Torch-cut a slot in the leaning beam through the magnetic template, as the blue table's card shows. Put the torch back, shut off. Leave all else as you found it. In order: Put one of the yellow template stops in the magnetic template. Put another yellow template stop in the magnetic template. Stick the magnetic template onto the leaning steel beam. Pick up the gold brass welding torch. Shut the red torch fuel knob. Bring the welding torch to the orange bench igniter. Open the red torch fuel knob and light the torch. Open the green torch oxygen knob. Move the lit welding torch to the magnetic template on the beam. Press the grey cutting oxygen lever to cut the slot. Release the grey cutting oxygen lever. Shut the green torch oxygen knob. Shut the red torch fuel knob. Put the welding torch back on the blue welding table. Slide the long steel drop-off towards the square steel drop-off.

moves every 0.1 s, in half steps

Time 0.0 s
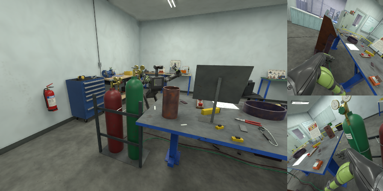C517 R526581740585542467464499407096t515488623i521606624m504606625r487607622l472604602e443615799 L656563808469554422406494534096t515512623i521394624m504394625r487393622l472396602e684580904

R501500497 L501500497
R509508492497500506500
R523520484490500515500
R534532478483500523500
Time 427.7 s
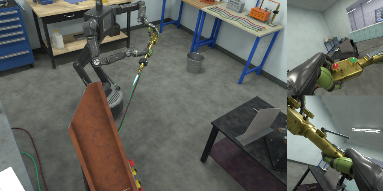C541 R543774713584554501554416494000t576558600i520533582m506528575r492525573l481526573e418793705 L547755772526586457414541531039t515490625i516415626m507455562r490457556l478459551e509720877

B499506509
R492490498
hold
R494488499511500504500
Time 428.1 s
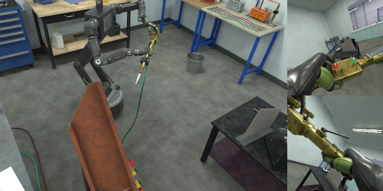C541 R544774716584554503554416494000t576558600i520533582m506528575r492525573l481525573e420794707 L548755775527586457414541530039t515490625i516415626m507455562r490457556l478459551e508720880

hold
hold
hold
R494488503511500504500
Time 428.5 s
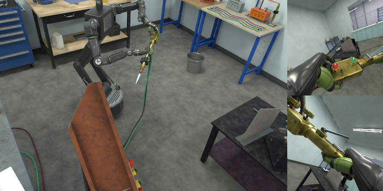C541 R544774717584555502555416494000t576558600i520533582m506528575r492525573l481526573e420794707 L548755775527586457414541529039t515490625i516415626m507455562r490457556l478459551e508720880

hold
R493488501511498504500
R495490502510500503500
hold
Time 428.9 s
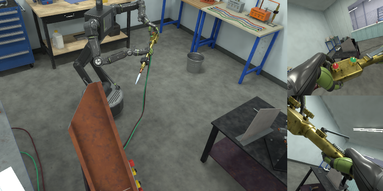C541 R544774717583555503555417494000t576558600i520533582m506528575r492525573l481526573e420793706 L548755775527587458414541530039t515490625i516415626m507455562r490457556l478459551e508720880

R494488503
hold
hold
hold
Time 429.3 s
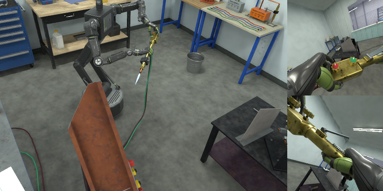C541 R544774717583555502555417494000t576558600i520533582m506528575r492525573l481526573e420793707 L548755775527587458414541530039t515490625i516415626m507455562r490457556l478459551e508720880

hold
hold
hold
hold
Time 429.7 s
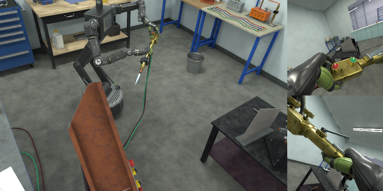C541 R544774717583555503555417494000t576558600i520533582m506528575r492525573l481526573e420793707 L548755775527587458414541530039t515490625i516415626m507455562r490457556l478459551e508720880

hold
hold
hold
hold
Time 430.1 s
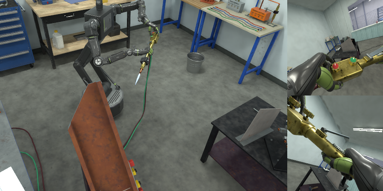C541 R544774717583555503555417494000t576558600i520533582m506528575r492525573l481526573e420793707 L548755775527587458414541530039t515490625i516415626m507455562r490457556l478459551e508720880

hold
hold
hold
hold
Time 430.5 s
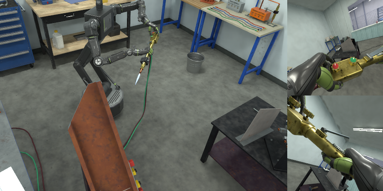C541 R544774717583555503555417494000t576558600i520533582m506528575r492525573l481526573e420793707 L548755775527587458414541530039t515490625i516415626m507455562r490457556l478459551e508720880

hold
hold
hold
hold
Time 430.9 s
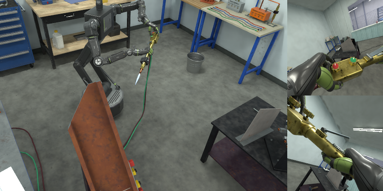C541 R544774717583555503555417494000t576558600i520533582m506528575r492525573l481526573e420793707 L548755775527587458414541530039t515490625i516415626m507455562r490457556l478459551e508720880

hold
hold
B502500500
B504499498
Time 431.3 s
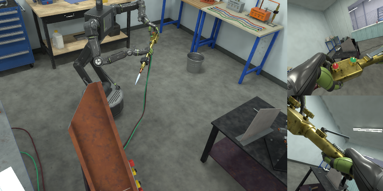C541 R544774717583555502555417494000t576558600i520533582m506528575r492525573l481526573e420793707 L548755775527587458414541530039t515490625i516415626m507455562r490457556l478459551e508720880

B508497497
B512496495
B516496494
B519495493
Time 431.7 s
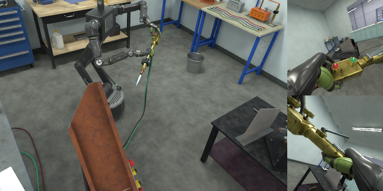C541 R547774712583555501555417493000t576558600i520533582m506528575r492525573l481526573e423793703 L552755770526587457414541531039t515490625i516415626m507455562r490457556l478459551e514720876

B522493492
B525492491
B528492489
B531491488
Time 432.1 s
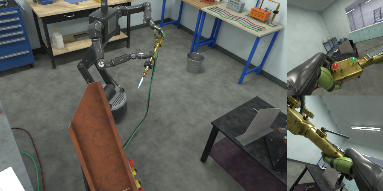C541 R554774700583555499555417492000t576558600i520533582m506528575r492525573l481526573e430793696 L561755758525587456415541534039t515490625i516415626m507455562r490457556l478459551e524720866

B534489487
B537488486
B540488484
B543487483
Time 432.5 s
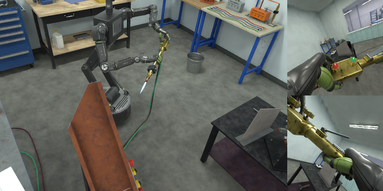C541 R563774683583555495554417489000t576558600i520533582m506528575r492525573l481526573e438793685 L573755740523587455417541537039t515490625i516415626m507455562r490457556l478459551e540720851

B545486483
B548485482
B549485481
B551485480
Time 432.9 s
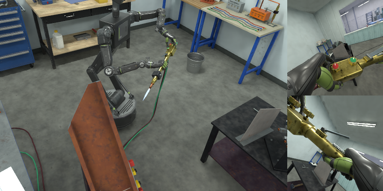C541 R573774664583555491554417487000t576558600i520533582m506528575r492525573l481526573e449793671 L585755721520587454419541541039t515490625i516415626m507455562r490457556l478459551e560720830

B553484480
B554483480
B556482479
B558482478
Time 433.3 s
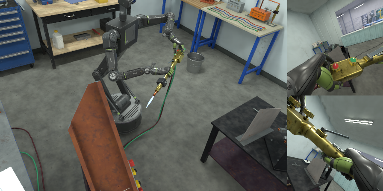C541 R583774639582555486553417483000t576558600i520533582m506528575r492525573l481526573e460793653 L599755695517587453421541546039t515490625i516415626m507455562r490457556l478459551e581720806

B559481477
B559481477
R494488503511500501500 B561481477
B562481476
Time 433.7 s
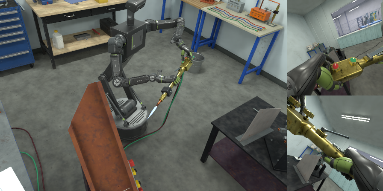C541 R594774606581555479552417479000t576558600i520533582m506528575r492525573l481526573e471793633 L614755661514587452425541552039t515490625i516415626m507455562r490457556l478459551e602720777

B560481477
B561481477
B561481477
B560481476
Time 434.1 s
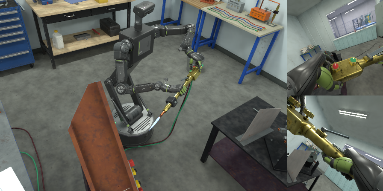C541 R601774580579555474550417476000t576558600i520533582m506528575r492525573l481526573e481793612 L624755633511587451429541557039t515490625i516415626m507455562r490457556l478459551e622720746

B559481477
B559482477
B559482478
B558482478
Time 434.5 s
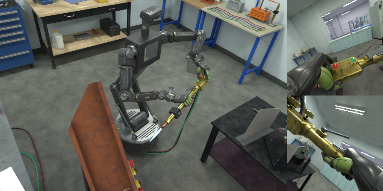C541 R607774547577555468548417472000t576558600i520533582m506528575r492525573l481526573e489793591 L635755598507587450433541562039t515490625i516415626m507455562r490457556l478459551e639720714

B556483479
B555483479
B552483480
B551484480
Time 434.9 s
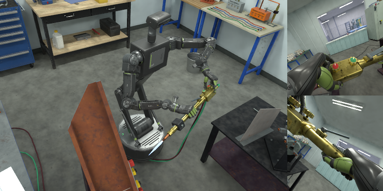C541 R610775520575555464546417469000t576558600i520533582m506528575r492525573l481526573e495793571 L641755569504587450437541566039t515490625i516415626m507455562r490457556l478459551e653720685

B549485481
B547486482
B545486483
B542487484
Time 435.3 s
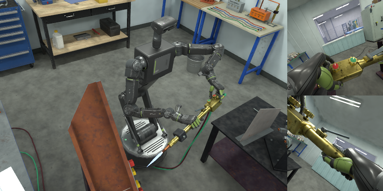C541 R612775496573555460545417467000t576558600i520533582m506528575r492525573l481526573e499793553 L645755544501587450441541570039t515490625i516415626m507455562r490457556l478459551e663720658

B539488485
B536489486
B534490487
B531491488
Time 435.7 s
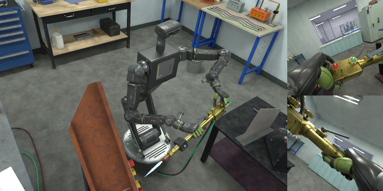C541 R611774478571555457543417465000t576558600i520533582m506528575r492525573l481526573e502793539 L647755525499587450444541572039t515490625i516415626m507455562r490457556l478459551e670720637

B528492489
B524492491
B521493492
B518495493
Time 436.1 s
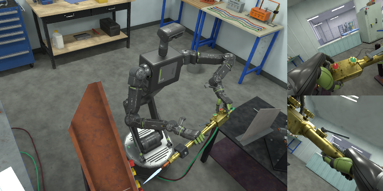C541 R611775466570555455542417463000t576558600i520533582m506528575r492525573l481526573e503793530 L647755512498587450446541574039t515490625i515415626m507455562r490457556l478459551e674720623

B515496494
B511497496
B507498498
B504499499
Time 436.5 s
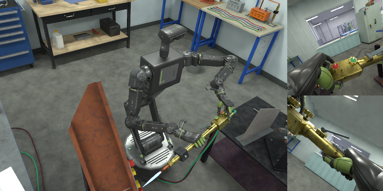C541 R611775461569556454542417463000t576558600i520533582m506528575r492525573l481526573e504793525 L648755507497587450447541574039t515490625i515415626m507455562r490457556l478459551e676720616

hold
hold
hold
hold
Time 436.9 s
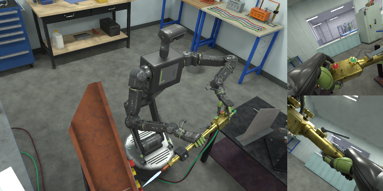C541 R611774462569555454542417463000t576558600i520533582m506528575r492525573l481526573e504793525 L648755507497587450447541574039t515490625i516415626m507455562r490457556l478459551e677720615

hold
hold
R495490504
hold
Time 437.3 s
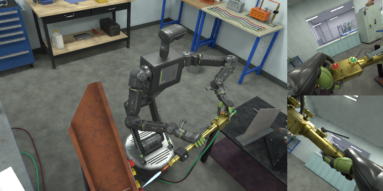C541 R611775461569555454542417463000t576558600i520533582m506528575r492525573l481526573e504793525 L648755507497587450447541574039t515490625i516415626m507455562r490457556l478459551e677720615

Lt504463491
Re488484480
R495488504e477472467
R495488502e476468464
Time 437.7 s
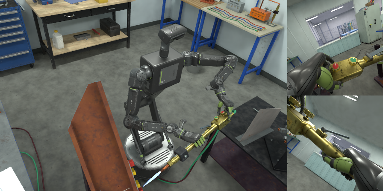C541 R611775462569556454542417463000t576558600i520533582m506528575r492525573l481526573e502791522 L648755507497587450447541574039t515489625i516415626m507455562r490457556l478459551e677720615

Re477464462
R495486502e478462461
R494488503509502496500e478458461
Re480454462
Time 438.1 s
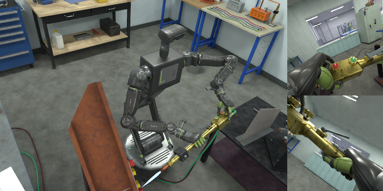C541 R611775462569555454542417464000t576558600i520533582m506528575r492525573l481526573e497785516 L648755506497587450447541574039t516489625i516415626m507455562r490457556l478459551e677720615

R495486502e483452461
Re485450460
Re487446461
R500502512509504496500e499470477 L510510510500502500500
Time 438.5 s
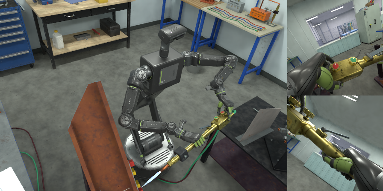C541 R611775462569556454542417463000t576558600i520533582m506528575r492525573l481526574e494776509 L648755506497586450447541574039t516489625i516415626m507455562r490457556l478459551e677720615

R509522525508508498500e515506501 L525534516499508502500
R519544540510512499500e531538522 L543556521499512502500
R525552546507516499500e541550534 L553566524498514504500
R527560551507518499500e546554541 L554574525498516504500
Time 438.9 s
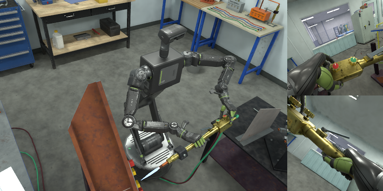C541 R615785468564556448540418460000t576558600i520533582m506528575r492525573l481526573e498783514 L655766510492586450453541578039t516489625i516415626m507455562r490457556l478459551e679726624

R526560553508516498500e547550547 L553574524496516503500
R524560552508516498500e549546548 L549572523496516503500
R524562552507516499500e550542550 L547574522499516502500
R521566546508514498500e546536548 L541576516499514502500
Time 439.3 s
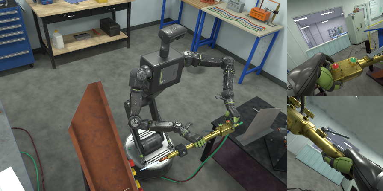C541 R621803479555557439536418455000t576558600i520533582m506528575r492525573l481525573e508794525 L668786515483586451464541584039t515489624i516415626m507455562r490457556l478459551e679733631

R515570540508512498500e542528544 L533582511499512502500
R505572528507508495500e529520534 L517582507499508502500
R495572513507504495500e521514523 L502580501497504501500
R489564503e514508512 L489572494
